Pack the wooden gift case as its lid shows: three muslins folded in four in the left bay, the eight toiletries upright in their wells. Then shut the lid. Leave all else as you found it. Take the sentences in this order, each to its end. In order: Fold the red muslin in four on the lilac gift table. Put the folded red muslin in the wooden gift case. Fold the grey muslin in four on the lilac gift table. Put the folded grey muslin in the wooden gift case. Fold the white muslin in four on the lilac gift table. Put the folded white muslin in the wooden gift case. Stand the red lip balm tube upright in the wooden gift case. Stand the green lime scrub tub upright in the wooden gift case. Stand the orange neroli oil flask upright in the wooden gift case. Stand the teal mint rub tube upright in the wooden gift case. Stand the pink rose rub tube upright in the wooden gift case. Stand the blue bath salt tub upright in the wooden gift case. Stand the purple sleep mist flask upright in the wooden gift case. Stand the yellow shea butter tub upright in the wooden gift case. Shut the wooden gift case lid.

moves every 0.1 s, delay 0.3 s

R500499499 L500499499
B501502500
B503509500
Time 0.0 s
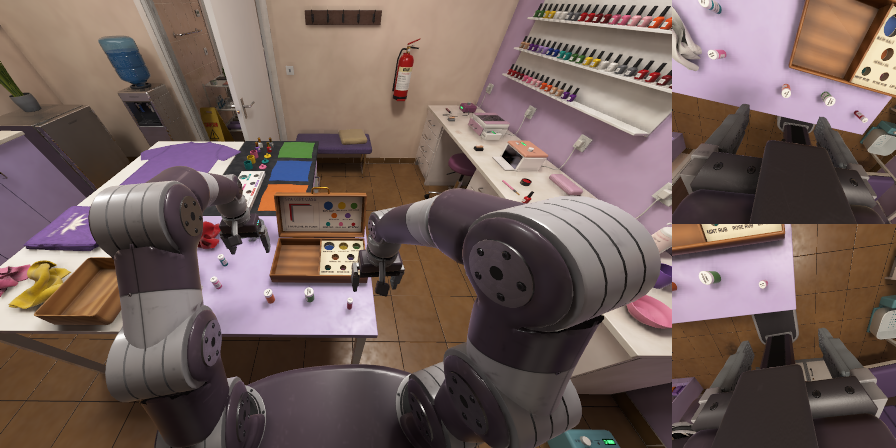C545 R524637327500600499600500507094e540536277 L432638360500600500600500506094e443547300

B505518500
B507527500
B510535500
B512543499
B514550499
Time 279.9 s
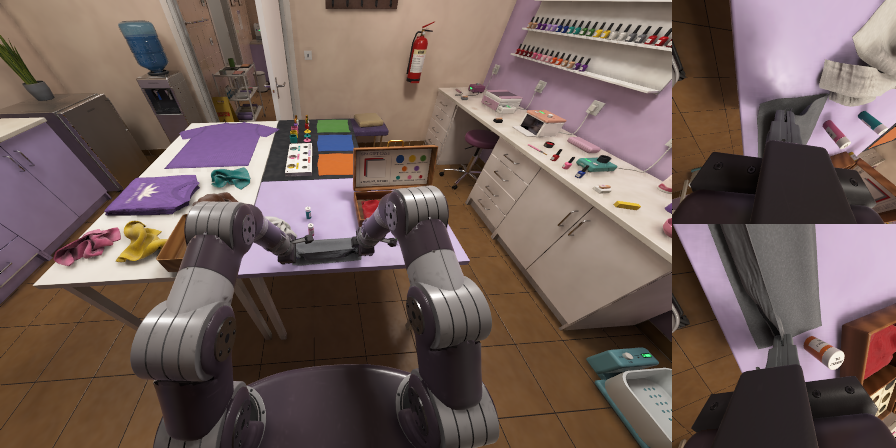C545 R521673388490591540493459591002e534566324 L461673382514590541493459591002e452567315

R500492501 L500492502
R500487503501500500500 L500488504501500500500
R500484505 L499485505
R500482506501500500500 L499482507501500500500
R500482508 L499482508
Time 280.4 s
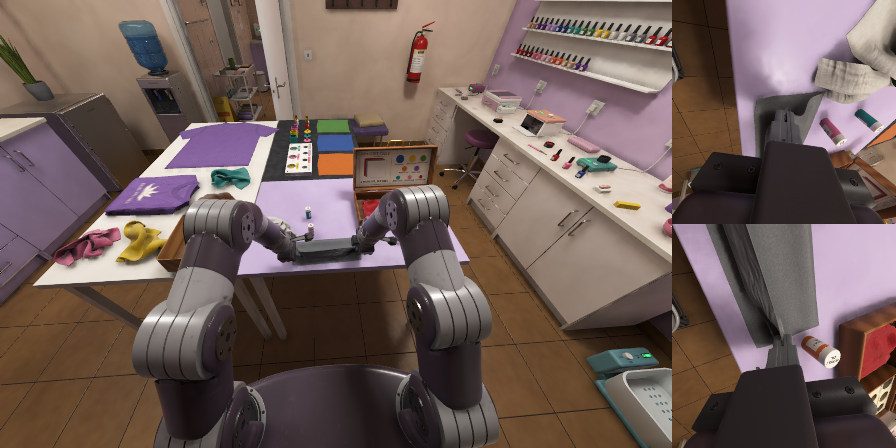C545 R521671389490591540493459591002e534564323 L461671383514590542493459591002e452565314

R500483509501500500500 L499483510501501500500
R499483510501500500500 L499484511
R499484510 L499484511502500500500
R499485510501500500500 L499485511
R500486511502500501500 L499486512502500500500
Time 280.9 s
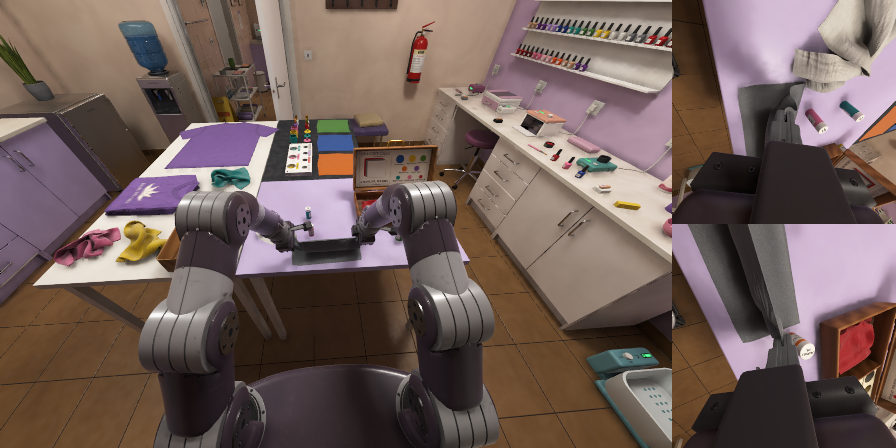C545 R520661394490590542493457590002e535561321 L460661388515589543494458590002e451561314

R500486513502500501500 L499486513
R499487515502500500500 L499486517502500500500
R499486517 L498487518
R499488517502500500500 L498488518502500500500
R499491515 L499491516
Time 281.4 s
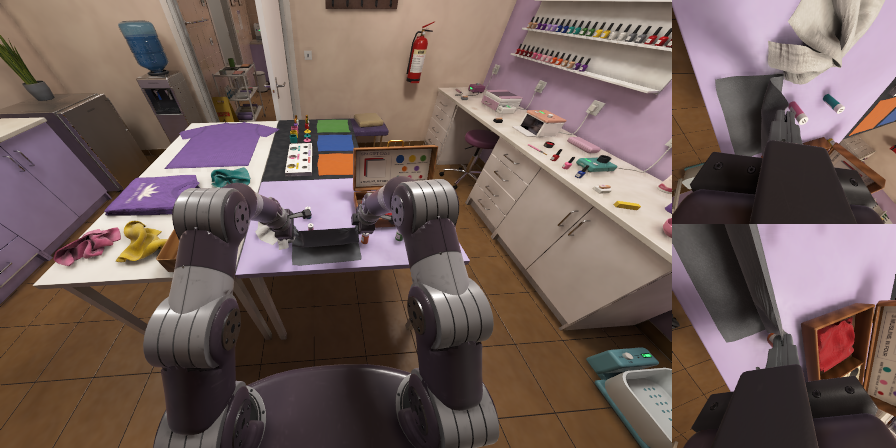C545 R520653402490589544493455589002e535561321 L459653397515588546494455589002e451560315

R499498510502501500500 L500498510502500501500
R500505506 L500504506
R500512502 L500512503
R500517500 L500517500
R500516496500500500500 L500517495500500500500
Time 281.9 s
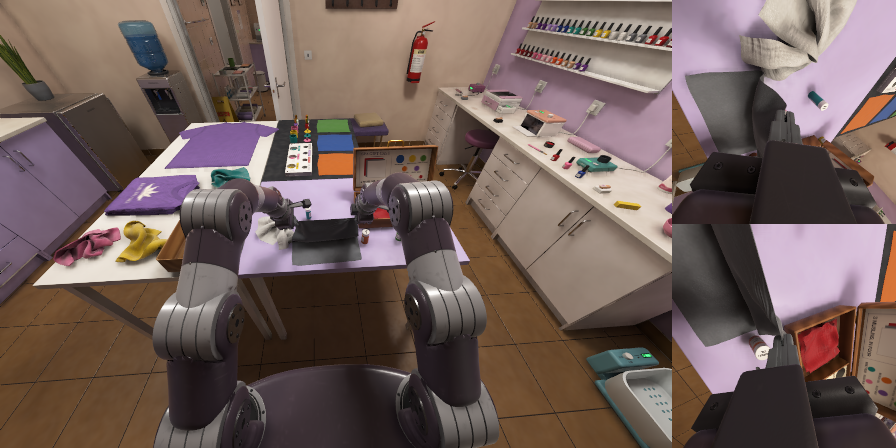C545 R519653409490588546494453588002e535564324 L459653404514587547494453588002e451563318

R500513490499500500500 L500513490499500500500
R501511484 L501510484
R501511481499500500500 L501510481499500500500
R501510481498500500500 L501510480498500500500
R501510481 L501511480
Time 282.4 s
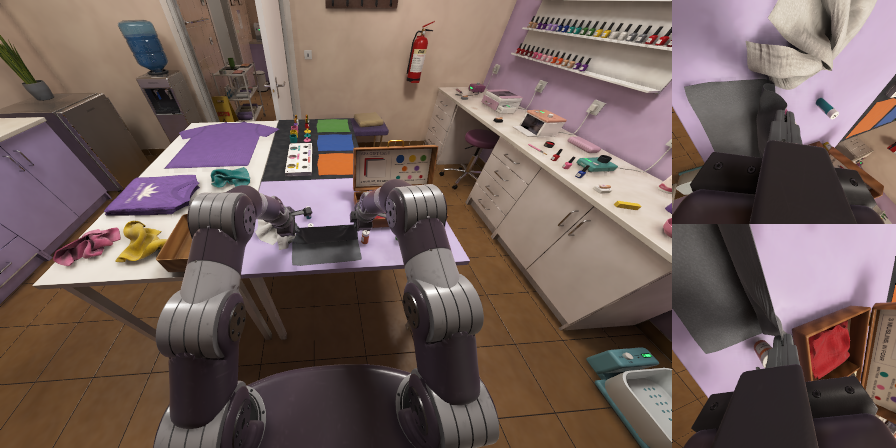C545 R520661405490589545494454589002e535566325 L459660400514587547494454588002e451566319

R501510483499500500500 L501511482499500499500
R501511484499500500500 L501511483499500499500
R501511485499500500500 L501511484499500500500
R502511485499500500500 L501511484499500500500
R502511485 L501511484499500500500
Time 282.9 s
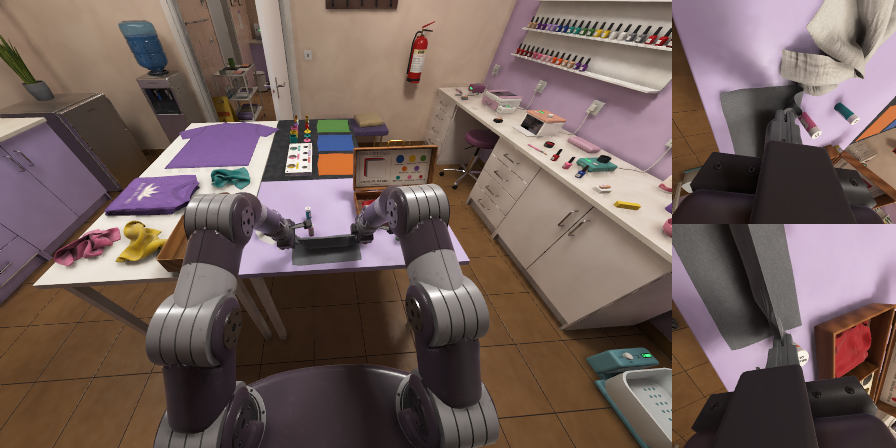C545 R520667396490590543494456590002e534565324 L460667391514588545493456590002e451565317

R501510486499500500500 L501510485
R501507490 L501507489499500500500
R501505493 L501505493
R501502496
L500500498
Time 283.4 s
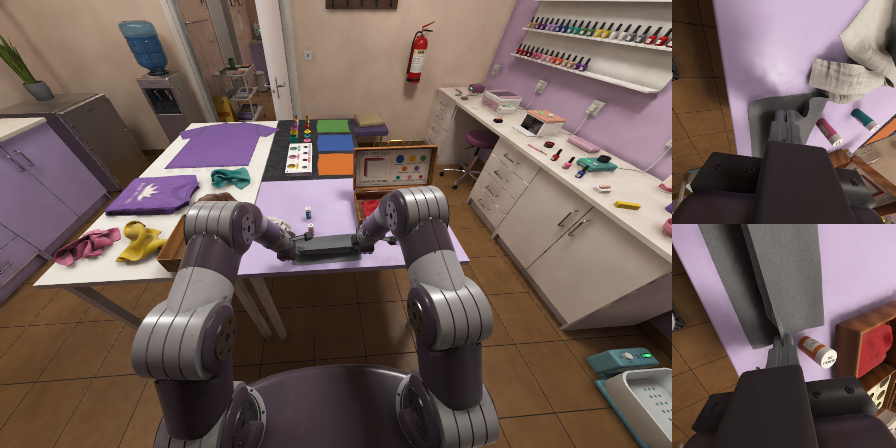C545 R521673389490590542494458590002e534566323 L460673384514589543493457590002e451567315

R500499499
hold
hold
R500499498 L500499499501500500500
R500500497501500500510 L500499498501500500510
R500500496501500500505 L499499497501500500505
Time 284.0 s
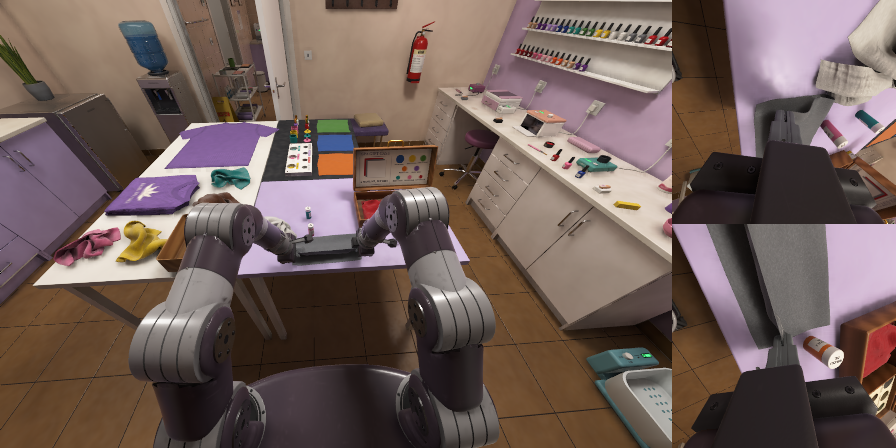C545 R521673388490590542494458590002e534566323 L460673383514589543493458590002e451568314

R500499497501500500500 L499499497502500500503
R501499497501499500505 L500500498
R501499499
hold
R500500499500500500510 L500499499500500500510
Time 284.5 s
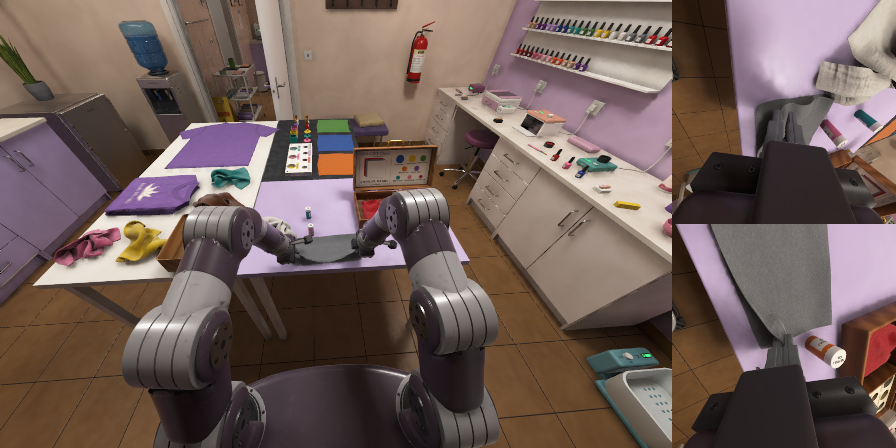C545 R521674387490590543493457590004e534566321 L460673382514588545493456589012e451569312

hold
R500499498500500500506 L500499499500500500506
R500498498 L500499498
R500497497 L500497497
R501491493499500500500 L501492493499500500500
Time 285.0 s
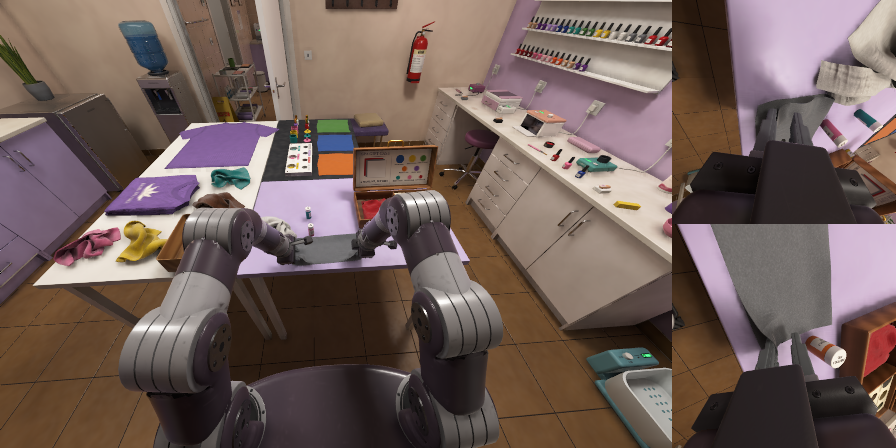C545 R521674387490590543493456590028e534567321 L460673382514588545493456589028e451568312

R501485487 L501486488
R501481484498500500500 L501482484498500500500
R501480483498501500503 L501481483498501500503
R501484486498504501500 L501483485498503501500
R500488490497507502500 L500485486498506503500
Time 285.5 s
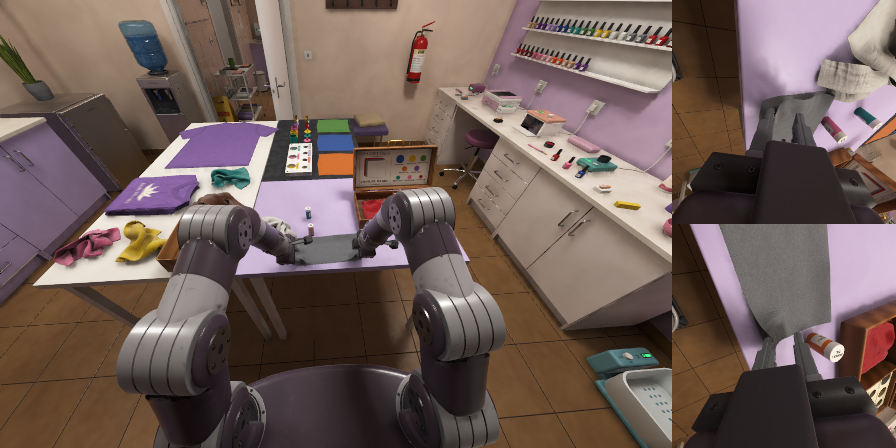C545 R521669383490590542493457590028e535561317 L460669378514589544493457590028e451562309

R500491493497511502500 L500486488498511504500
R500492494497515503500 L499487489499515505500
R500493494496517504500 L498488488499516506500
R500493494496517504504 L498488488498517506503
R500493495497517504500 L497488489498517506500
